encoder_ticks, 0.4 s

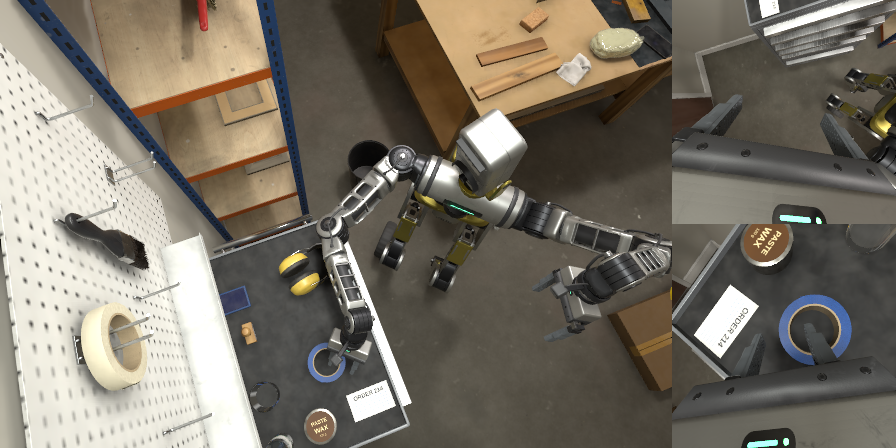R joints 86 23 -67 69 -123 81 38, 660 -140 65, 55 4 -83, 6 -100 0, 56. L joints 160 44 -108 83 -50 105 -26, 365 228 371, 35 -17 -92, -89 -37 -27, 110. Torso joints 375. Camera 672 -156 1355, -29 -13 -95, -42 91 0
3021,2311,1281,2831,653,2972,2480,56,3869,2554,820,2994,1483,3246,1750,110,375

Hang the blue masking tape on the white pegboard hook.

2981,2302,1263,2811,627,2922,2489,56,3869,2554,820,2994,1483,3246,1750,110,375
